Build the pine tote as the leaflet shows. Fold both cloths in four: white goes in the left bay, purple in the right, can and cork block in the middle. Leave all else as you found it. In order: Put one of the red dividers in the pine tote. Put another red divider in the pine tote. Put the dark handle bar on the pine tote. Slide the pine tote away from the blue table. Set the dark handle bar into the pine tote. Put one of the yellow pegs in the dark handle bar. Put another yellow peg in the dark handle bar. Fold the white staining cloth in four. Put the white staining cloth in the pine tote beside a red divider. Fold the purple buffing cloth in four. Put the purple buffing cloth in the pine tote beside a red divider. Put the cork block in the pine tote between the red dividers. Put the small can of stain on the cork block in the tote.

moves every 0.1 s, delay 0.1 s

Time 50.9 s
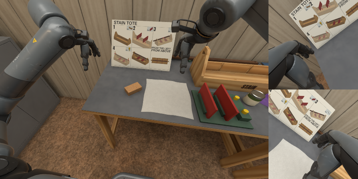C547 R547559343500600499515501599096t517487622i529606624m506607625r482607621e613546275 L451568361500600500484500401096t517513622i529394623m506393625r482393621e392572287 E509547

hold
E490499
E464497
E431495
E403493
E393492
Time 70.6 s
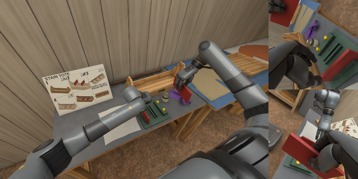C545 R571611370500600500404500473002t516538623i524557624m506557624r486543556e607576294 L515643363483592536409499458036t517480624i526427625m506427625r487460567e440594272 E475544

hold
hold
hold
L504516499t500497500i500503500m500503500e503497502
L506532498500501500500t500495499m500502499e506494504
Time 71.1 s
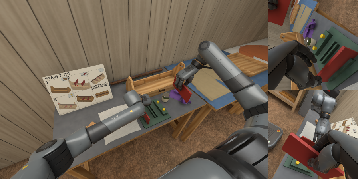C545 R571611370500600500404500473002t516538623i524557624m506557624r486543556e607576295 L515647363483591537409500458036t517479624i526427625m506427625r487460567e440594272 E475544

Rm500481489 L505533498t501483496i499508498m500508497r500499498e507494504
L502526499500501500500t500497500i500502500m500502500r500499500e506496503
L501523499t501489498i500506499m500506499r500500498e506496502
L500520499t499507502i500498501m500498502r500500501e507497502
L499512500e504498501
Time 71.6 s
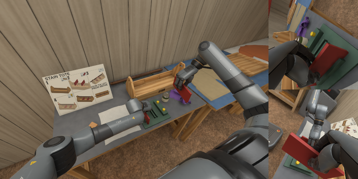C545 R571611370500600500404500473002t516538623i524557624m506556624r486543556e607576295 L517663362483591537409500459016t518467622i525434624m506434623r487460565e445592274 E475544

hold
hold
hold
Lt500496500i500503500m500503500
Lt500494500i500505500m500506500
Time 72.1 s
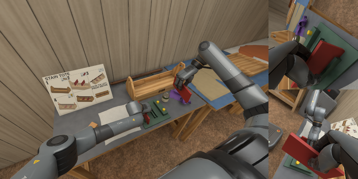C545 R571611370500600500404500473002t516538623i524557624m506556624r486543556e607576295 L517665362483591537409500459026t517475624i525432625m506432625r487459567e445592274 E475544

Lt500494500i500505500
Lt500495500i500505500m500506500
Lt500495500i500505500m500506500
Lt500495500i499505500m500506500
Lt500495500i499505500m500506500
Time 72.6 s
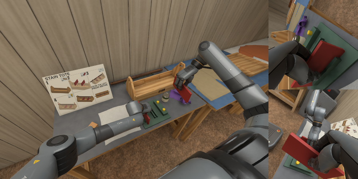C545 R571611370500600500404500473002t516538623i524557624m506556624r486543556e607576295 L517665362483591537409500459009t517466624i525440625m506442625r487459567e445592274 E475544

Lt500495500i499506500
Lt500500499i499506500m500501499
Lt502485495i499507497m500508496r500500499
Lt504471487i499512494m500514492r500500497
Lt506461480i499518491m500518490
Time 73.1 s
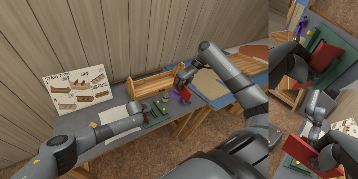C545 R571611370500600500404500473002t516538623i524557624m506556624r486543556e607576295 L517665362483591537409500459004t516464624i524444625m506444625r487459565e445592274 E475544

Lr500500497
Lm500518490r500500497
L500498499t506464481r500500497
Rt506534482i498481491m500480488 L500489499r500500497e493492505
L500478500e488484509
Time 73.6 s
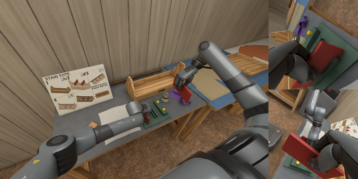C545 R571611370500600500404500473002t516538623i524557624m506556624r486543556e607576295 L517663362483591537409500459003t516463623i524444625m506444625r487459560e444590275 E475544

L499469500r500499497e485481510
L500462498
L500456495
L502453490i498519491r500499499
L503453485
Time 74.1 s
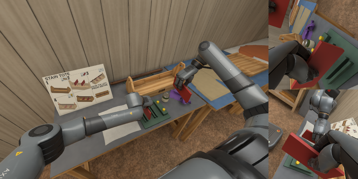C545 R571611370500600500404500473002t516538623i524557624m506556624r486543556e607576295 L518642360483591537409500459003t516463623i524444625m506444625r487458557e434581279 E475544

L503454482500501500500
L500454481500503500500e480478503
L496454481499506500500e479477502
L491454482499509500500e477479499
L489458484500511500500e478480498
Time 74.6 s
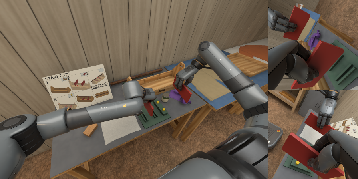C545 R571611370500600500404500473002t516538623i524557624m506556624r486543556e607576295 L517618350487591539406500467003t516463623i524444625m506444625r486458557e422570279 E475544

L492474490500508500500
L497490497
hold
R501500500
hold
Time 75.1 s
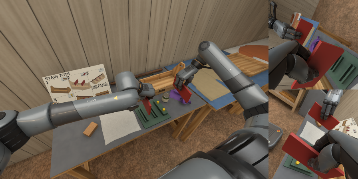C545 R571611370500600500404500473002t516538623i524557624m506556624r486543556e607576294 L515611348490591539404500474003t516463623i524444625m506444625r486458557e419566279 E475544

hold
B500500498
B500500490
B500500479
Rt505534483 L502500500 B500500466
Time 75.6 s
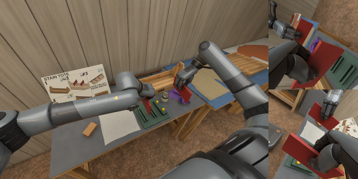C545 R572611370500600500404500473002t516538623i524557624m506556624r486543556e608576294 L515611348490591539404501474003t516463623i524444625m506444625r486458557e419567279 E475544

R503500499 B500500456
B500500448
L501499499 B500500441
R500499499 B500500434
L500499499 B500500428
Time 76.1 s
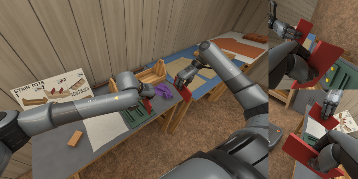C545 R572611370500600500404500473002t516538623i524557624m506556624r486543556e607576294 L515611348490591539404500474002t516463623i524444625m506444625r486458557e419567279 E475544

B500500423
R501500499 B500500420
L501500499 B500500419
B500500420
B500500422
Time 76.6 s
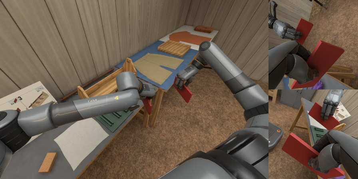C545 R572611370500600500404500473002t516538623i524557624m506556624r486543556e607576294 L516611348490591539404500474002t516463623i524444625m506444625r486458557e419567279 E475544

L499499499 B500500425
B500500430
B500500436
B500500444
B500500453
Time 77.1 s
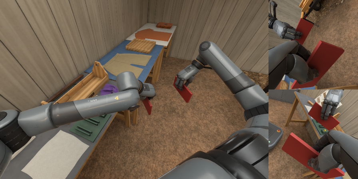C545 R572611370500600500404500473002t516538623i524557624m506556624r486543556e607576294 L516611348489591539404500474002t516463623i524444625m506444625r486458557e419567279 E475544

R498499500 B500500463
L498499500 B500500473
R498499500 B500500484
R498499500 L497500500
B506500500
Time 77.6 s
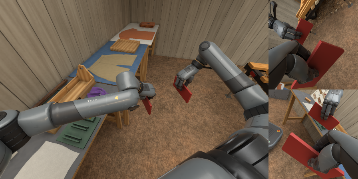C545 R571611370500600500404500473002t516538623i524557624m506556624r486543556e607576294 L515611348489591539404500473002t516463623i524444625m506444625r486458557e419567279 E475544

B516500501
R498500502 B528500500
B538500500
Lt507464481 B546500500
B553500500
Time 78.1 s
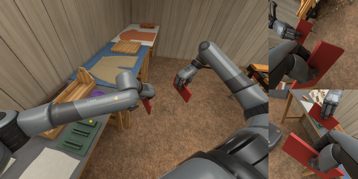C545 R571611370500600500404500473002t516538623i524557624m506556624r486543556e607576295 L515611348489591539404500473002t516463623i524444625m506444625r486458557e419567279 E475544

B559500500
B563500499
B565500499
Rt506533483m500479487 B565500499
B564500500
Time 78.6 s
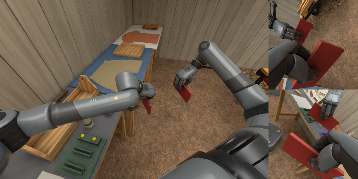C545 R571611370500600500404500473002t516538623i524557624m506556624r486543556e607576294 L515611348490591539404500474002t516463623i524444625m506444625r486458557e419567279 E475544

B560500500
B555500500
B548500499
B540500499
B530500499
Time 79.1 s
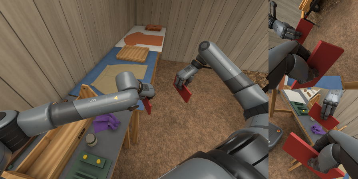C545 R572611370500600500404500473002t517538623i524557624m506556624r486543556e608576294 L515611348490591539404500474002t516463623i524444625m506444625r486458557e419566278 E475544

B520500500
B509500500
B502500504
B499500511
B499500522
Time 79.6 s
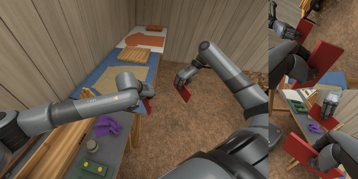C545 R571611370500600500404500473002t517537623i524557624m506556624r486543556e607576295 L515611348490591539404500474002t516463623i524444625m506444625r486458557e418567279 E475544

R498500501 Li498520490 B500500533
L497500502 B500500543
R497500501 B500500551
R498499499 L498499499 B500500557
B500500562
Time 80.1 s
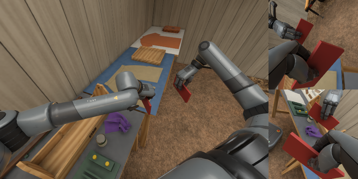C545 R571611370500600500404500473002t517537623i524557624m506556624r486543556e607576294 L515611348490591539404500473002t516463623i524444624m506444625r486458557e419566279 E475544

R499499499 B500500568
L499500500 B500500574
B500500578
B500500581
Rt504533484 B500500582
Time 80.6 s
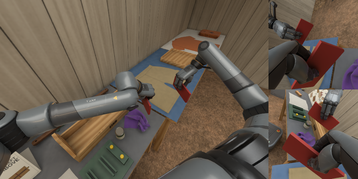C545 R571611370500600500404500473002t517537623i524557624m506556624r486543556e607576294 L515611348490591539404500474002t516463623i524444624m506444625r486458557e418567278 E475544

B500500583
B500500581
B500500579
B500500576
B500500572
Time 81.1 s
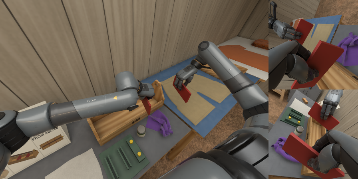C545 R571611370500600500404500473002t516537623i524557624m506556624r486543556e607577295 L515611348490591539404500474002t516463623i524444624m506444625r486458557e418567279 E475544

B500500566
B500500558
R501499499 L501499499 B500500551
B500500543
B500500534
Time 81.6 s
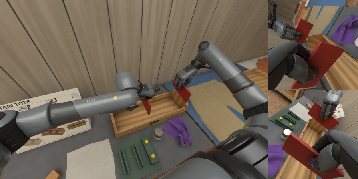C545 R571611370500600500404500473002t516537623i524557624m506556624r486543556e607576295 L515611348490591539404501474002t516463623i524444624m506444625r486458557e419567279 E475544

R501500499 B500500525
L501500499 B500500515
R502499499 L502500499 B500500506
hold
hold
